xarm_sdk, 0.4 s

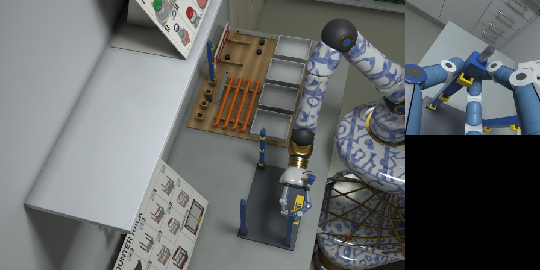R 323 422 227, -4 91 -40, 100 4 0, 9, tips 0 -19 146, 7 7 143, -7 7 143. Base. Camera 287 1074 1684, 21 -50 -84, -96 -28 -8
arm.set_servo_cartesian([322.8, 422.3, 226.7, 179.3, -66.2, 93.2])
arm.set_gripper_position(56)
arm.move_thumb(0.0, -19.2, 146.2)
arm.move_index(6.8, 6.6, 143.3)
arm.move_middle(-6.6, 6.6, 143.0)
base.move(0.0, 0.0, 0.0)

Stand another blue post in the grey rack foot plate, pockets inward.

arm.set_servo_cartesian([322.8, 422.2, 226.8, 179.2, -66.2, 93.3])
arm.set_gripper_position(75)
arm.move_thumb(0.0, -20.4, 146.2)
arm.move_index(8.2, 7.0, 143.4)
arm.move_middle(-7.6, 6.8, 143.1)
base.move(0.1, 0.0, 0.0)
